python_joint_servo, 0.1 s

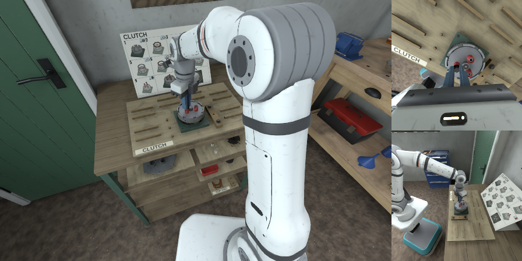R joints -28 21 96 0 64 -33, 525 245 117, 0 0 -100, 87 -49 0, 12. Torso joints 401. Camera 1 157 569, 65 6 -76, 10 -100 0
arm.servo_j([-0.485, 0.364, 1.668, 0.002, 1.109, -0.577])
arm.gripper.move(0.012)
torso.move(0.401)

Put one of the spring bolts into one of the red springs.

arm.servo_j([-0.483, 0.368, 1.665, 0.007, 1.114, -0.022])
arm.gripper.move(0.000)
